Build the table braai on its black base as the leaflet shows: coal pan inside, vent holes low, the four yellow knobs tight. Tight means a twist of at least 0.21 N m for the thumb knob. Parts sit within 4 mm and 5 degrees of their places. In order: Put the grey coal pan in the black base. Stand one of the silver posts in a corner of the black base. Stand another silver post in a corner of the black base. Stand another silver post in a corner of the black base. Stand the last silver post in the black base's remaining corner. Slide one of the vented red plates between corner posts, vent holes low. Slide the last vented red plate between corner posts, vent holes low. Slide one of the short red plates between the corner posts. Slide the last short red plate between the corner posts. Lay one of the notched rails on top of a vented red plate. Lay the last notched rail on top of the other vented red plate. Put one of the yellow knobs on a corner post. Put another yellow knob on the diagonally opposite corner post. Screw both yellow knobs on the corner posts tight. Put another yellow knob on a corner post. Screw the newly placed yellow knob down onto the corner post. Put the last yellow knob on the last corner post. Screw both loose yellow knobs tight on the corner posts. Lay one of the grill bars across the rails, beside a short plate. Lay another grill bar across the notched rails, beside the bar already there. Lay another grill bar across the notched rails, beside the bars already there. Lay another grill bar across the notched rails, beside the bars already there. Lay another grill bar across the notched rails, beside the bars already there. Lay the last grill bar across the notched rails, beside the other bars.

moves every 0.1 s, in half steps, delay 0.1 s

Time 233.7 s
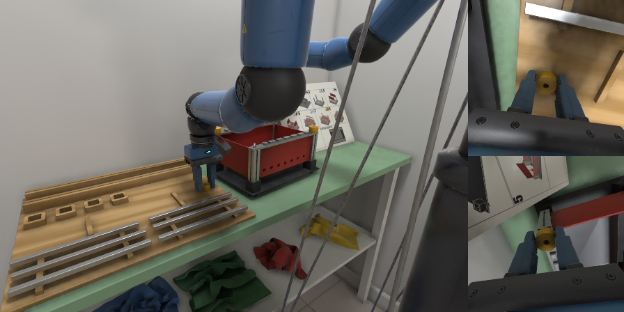C521 R539554488500600500553500415029e585491423 L481588414500600500417500444029e515511345

hold
L500496500
L503474500
L506450500500496500500
L513438498500490500500
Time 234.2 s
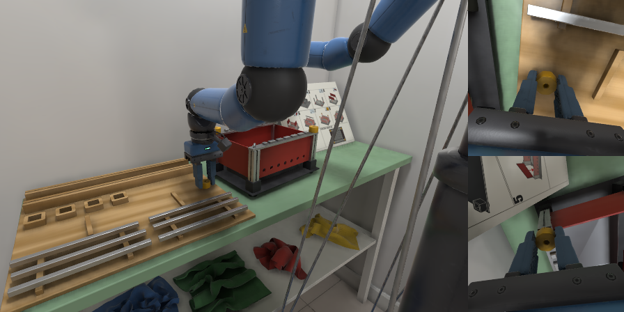C521 R539554488500600500553500415028e585491423 L481584414500600500417500444029e515511344

L524438498500482500500
L535444495500474500500
L542450497499468499500
L545452497499466499500
L545452497499464499500
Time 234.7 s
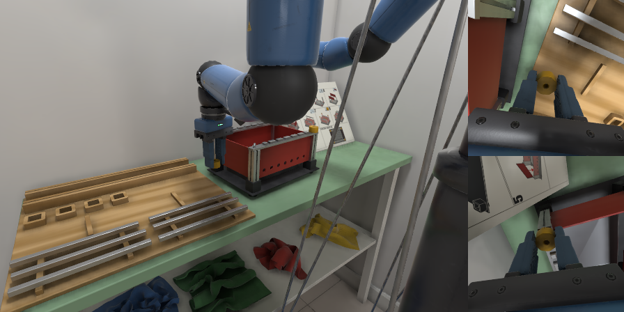C521 R539554488500600500553500415028e585491423 L490568414500600500432500427029e517511339

L545450497500464500500
L545450497500466500500
L547452495499466499500
L545454497499466499500
L538462498500470500500
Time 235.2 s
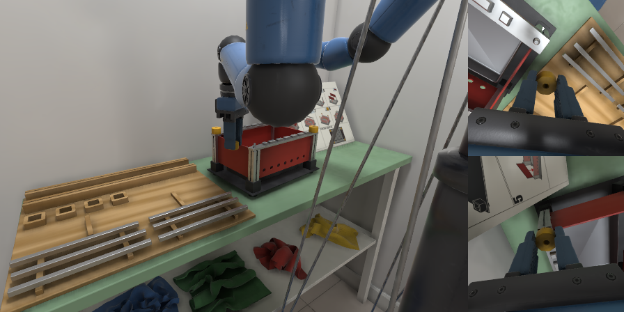C521 R539554488500600500553500415028e585491423 L502555413499600500460500408029e517510335

L534472497501474499500
L537482497500472497500
L538488498499470499500
L533492498500474500500
L527496498500482500500
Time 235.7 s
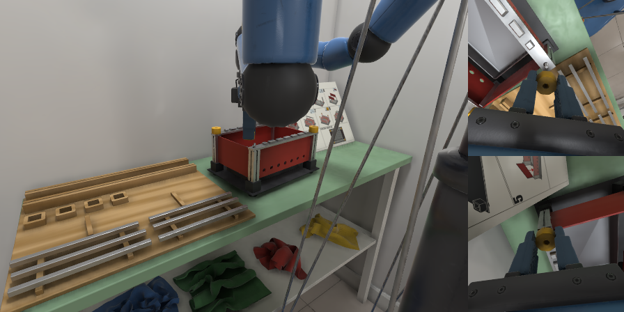C521 R539554488500600500553500415028e585491423 L512549412500600500487500401029e516510335

L514500500500490500500
L503500500
hold
hold
L500506500
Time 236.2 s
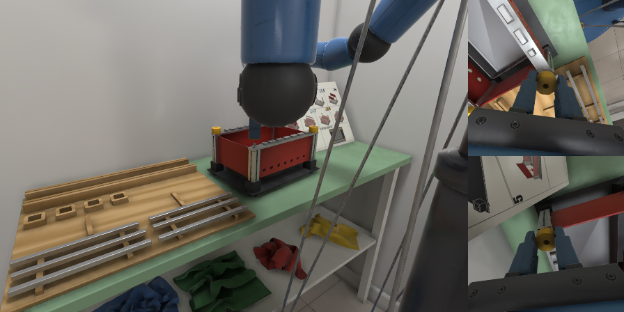C521 R539554488500600500553500415028e585491423 L515548412499600500494500400029e515510335

L501512499
L501516499
L500518500
L500518500
L500516500
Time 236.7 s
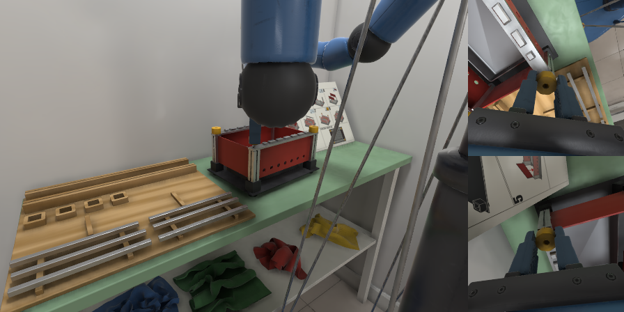C521 R539554488500600500553500415028e585491423 L515552412499600500493500400029e515510334

L500510500501500499500
R500500500500508500500 L500502500501508499500
R500500500500544500500 L500502500500544500500
R500500500500584500500 L500502500500584500500
R500500500500602500500 L500502500500602500500
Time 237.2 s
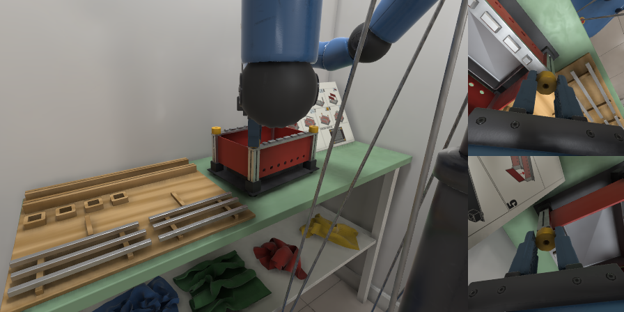C521 R539554488499600500540500408028e585491423 L515554412500600500479500402029e515510333

R499500501500604500500 L500502500500606500500
R499500501500604500500 L500502500500606500500
R500500500500606500500 L500502500500606500500
R500500500500606500500 L500502500500606500500
R500500503500604500500 L500502500500606500500
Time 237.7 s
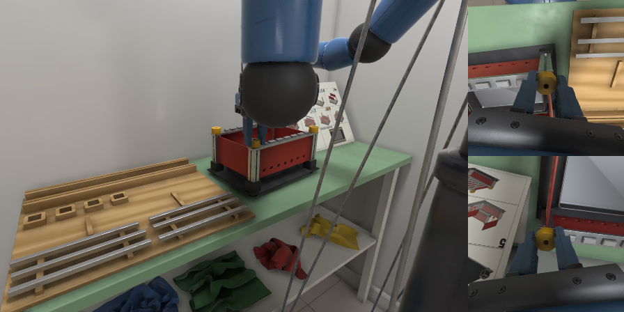C521 R539554488500600500436500423028e585491422 L515554412500600500404500473029e515510333

R500500503500604500500 L500502500500606500500
R501500501500606500500 L500502500500608500500
R501500501500606500500 L500502500500606500500
R501500501500606500500 L500502500500606500500
R501500501500606500500 L500502500500608500500
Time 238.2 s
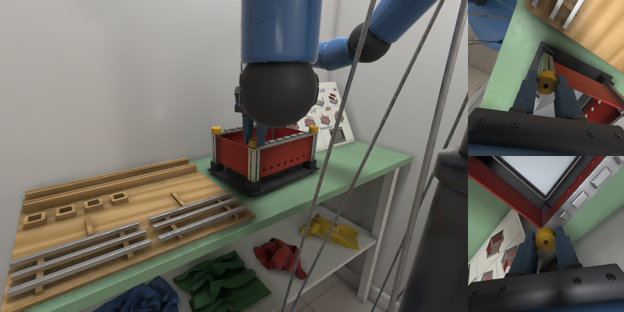C521 R538554488500600500401500513028e585491423 L515554412500600500426500567029e515510333

R501500501500606500500 L501502499500608500500
R501500501501604499500 L501502499500606500500
R501500501501604499500 L500502500500606500500
R501500501500606500500 L500502500500606500500
R501500501500606500500 L501504499500606500500
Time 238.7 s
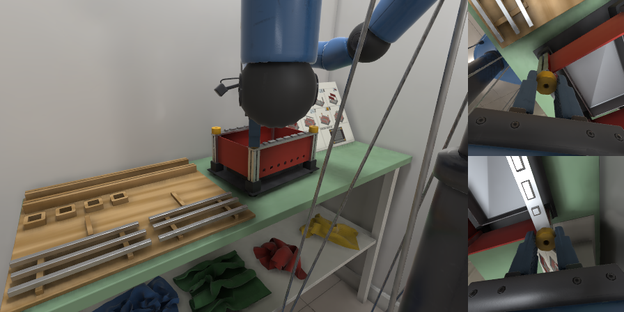C521 R538554488500600500458500591028e585491423 L515554412500600500518500598029e515510333

R501500501500604500500 L501504499500606500500
R501500501500604500500 L501504499500606500500
R501500501501606499500 L501504499500606500500
R501500501501598499500 L501504499500600500500
R503500500500560500500 L500504500500562500500
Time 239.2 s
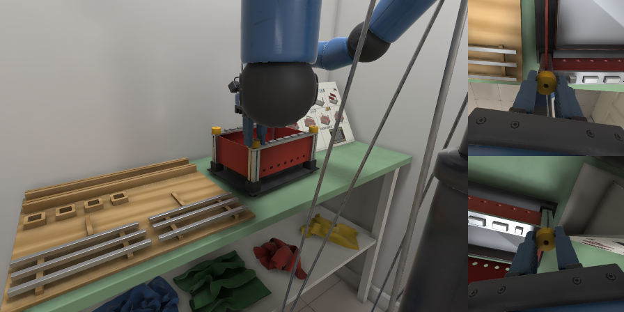C521 R538554488500600500554500584028e585490423 L515554412500600500592500539029e515510333

R501500499500520500500 L500504500500522500500
R500500500
hold
R500500500501500499510 L501504499500500500510
R500500500501500499509 L501504499500500500508
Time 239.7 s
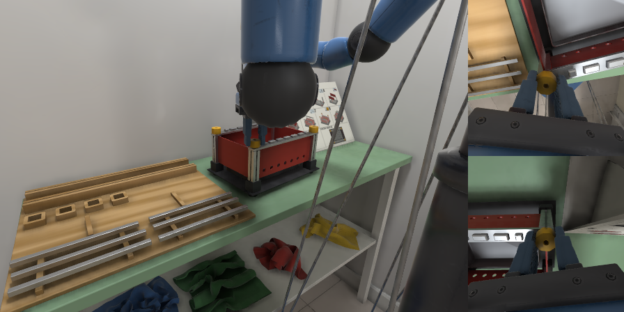C521 R538554488500600500568500574028e585490423 L515554412500600500598500521029e515510334

hold
L500502500
R500500500500492500500 L500498500500494500500
R501500499500456500500 L500498500500456500500
R501498499500416500500 L500500500500414500500
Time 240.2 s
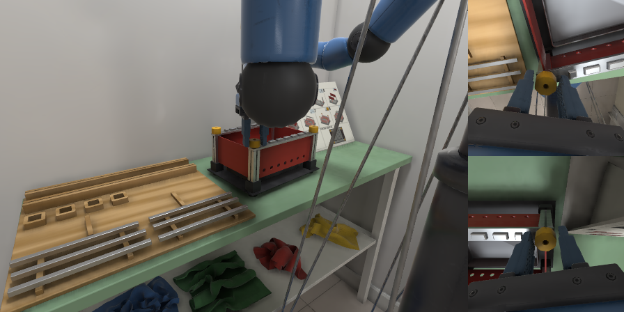C521 R539554488500600500562500578037e585491423 L515555412500600500596501527037e515510333

R500498500500398500500 L500500500500398500500
R500500500500394500500 L500498500500396500500
R500500500500394500500 L500498500500394500500
R500500500500394500500 L501500499500394500500
R500500500500394500500 L501500499500394500500
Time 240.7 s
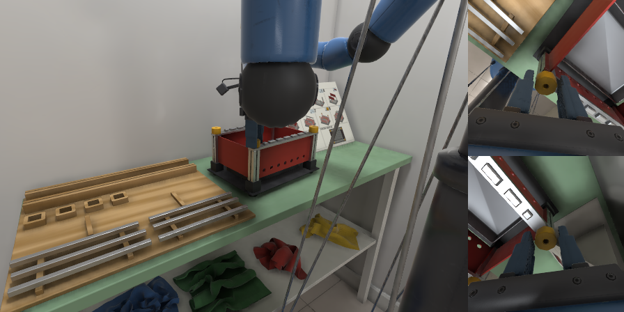C521 R539554488500600500470500595037e585491423 L515554412500600500531500595037e515510333

R500500500500396500500 L500500500500394500500
R500500500500396500500 L500500500500396500500
R500498500500394500500 L500500500500396500500
R500498500500394500500 L500500500500394500500
R501500499500394500500 L500500500500394500500
